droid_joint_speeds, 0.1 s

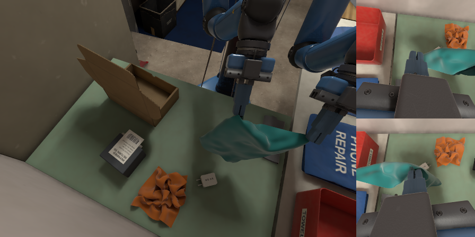R joints -35 34 102 -13 -91 13, 630 103 330, 69 20 -70, 27 -96 0, 1. L joints 10 23 121 10 -100 -8, 624 275 330, 71 -4 -70, -6 -100 0, 1. Torso joints 703. Base. Camera 889 78 702, -41 -23 -88, -45 89 -2

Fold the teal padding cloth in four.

[0.08, -0.17, 0.30, -0.04, -0.12, 0.02, 1.00, -0.18, -0.13, 0.16, -0.08, -0.01, 0.06, 1.00, 0.000, 0.000, 0.000, 0.00]
